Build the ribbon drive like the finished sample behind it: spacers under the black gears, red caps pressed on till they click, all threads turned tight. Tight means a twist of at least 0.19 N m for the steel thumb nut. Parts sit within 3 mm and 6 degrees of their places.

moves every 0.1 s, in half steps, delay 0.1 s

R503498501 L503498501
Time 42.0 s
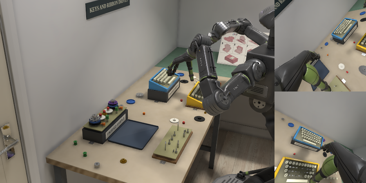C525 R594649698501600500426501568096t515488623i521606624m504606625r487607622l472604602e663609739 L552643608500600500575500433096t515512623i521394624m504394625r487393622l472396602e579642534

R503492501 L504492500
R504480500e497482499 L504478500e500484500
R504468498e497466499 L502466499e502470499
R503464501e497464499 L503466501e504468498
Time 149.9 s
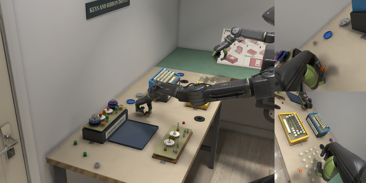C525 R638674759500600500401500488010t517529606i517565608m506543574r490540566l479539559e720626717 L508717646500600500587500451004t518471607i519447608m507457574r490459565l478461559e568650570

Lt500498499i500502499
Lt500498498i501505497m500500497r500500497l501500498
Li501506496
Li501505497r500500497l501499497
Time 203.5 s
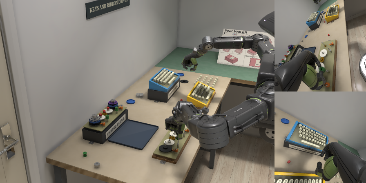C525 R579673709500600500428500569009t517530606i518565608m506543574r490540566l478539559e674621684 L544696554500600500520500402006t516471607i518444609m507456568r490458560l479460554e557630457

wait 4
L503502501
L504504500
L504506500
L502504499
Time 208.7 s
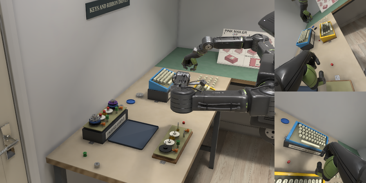C525 R579673710500600500428500569009t517530606i518565608m506543574r490540566l478539559e674621684 L557686613500600499491499400011t517472606i517434608m506456574r490460566l479461560e541628511

L515506561503508501500
L509508537503506501500
L505512517
hold
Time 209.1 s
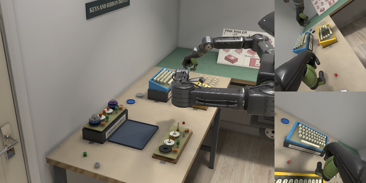C525 R579673710500600500428500569009t517530606i518565608m506543574r490540566l478539559e674621684 L560688625500600500484500401011t517472606i517434608m506456574r490460566l479461560e543630525

hold
L501498497500500500500
hold
hold
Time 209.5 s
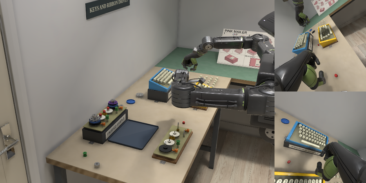C525 R579673709500600500428500569009t517530606i518565608m506543574r490540566l478539559e674621684 L560689625500600500484500401011t517472606i517434608m506456574r490460566l479461560e543631526

hold
B501497500
B502492500
B503487500
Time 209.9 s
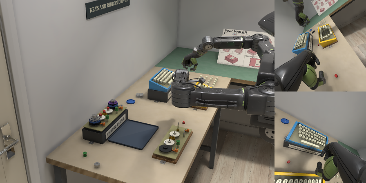C525 R579673710500600500428500569009t517530606i518565608m506543574r490540566l478539559e674621684 L560688626500600500484500401011t517472606i517434608m506456574r490460566l479461560e543631527

B505481500
B507475501
B508470501
B510466501
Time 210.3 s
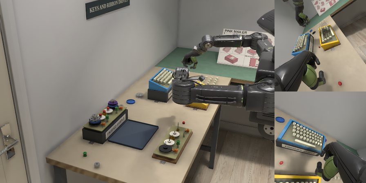C525 R581673719500600500428500569009t517530606i518565608m506543574r490540566l478539559e675621692 L561689635500600500484500401011t517472606i517434608m506456574r490460566l479461560e545631535

B511461500
B512457501
B512454501
B514450501
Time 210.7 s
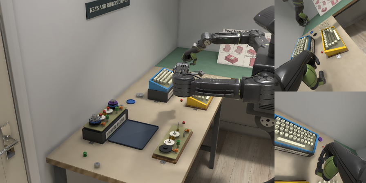C525 R583673737500600500428500569009t517530606i518565608m506543574r490540566l478539559e677621709 L564689653500600500485500401011t517472606i517434608m506456574r490460566l479461560e547631552

B514447501
B515445501
B516443501
B517441501
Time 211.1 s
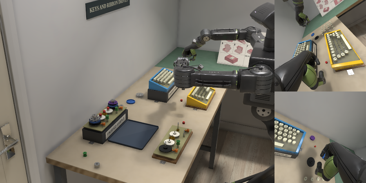C525 R586673761500600500427500569009t517530606i518565608m506543574r490540566l478539559e680621733 L567689677500600500485500401011t517472606i517434608m506456574r490460566l479461560e551631574

B517440501
B516439501
B516439501
B516440501
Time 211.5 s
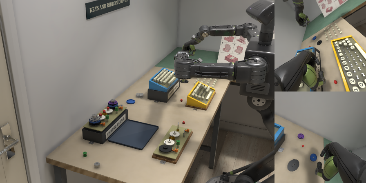C525 R589673788500600500427500568009t517530606i518565608m506543574r490540566l478539559e684621760 L571689704500600500485500401011t517472606i517434608m506456574r490460566l479461560e555631601

B516441501
B516442501
B516445501
B515447501
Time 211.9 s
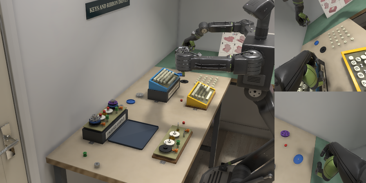C525 R593673814500600500427500568009t517530606i518565608m506543574r490540566l478539559e687621786 L575689729500600500486500401011t517472606i517434608m506456574r490460566l479461560e559631627

B514449501
B512454501
B512457501
B511461501
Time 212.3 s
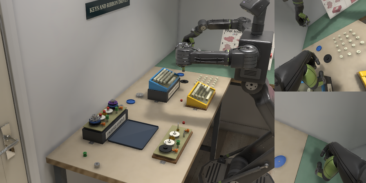C525 R596673836500600500427500568009t517530606i518565608m506543574r490540566l478539559e690621809 L578689751500600500486500401011t517472606i517434608m506456574r490460566l479461560e562631649

B509466500
B508470500
B507475501
B506481501
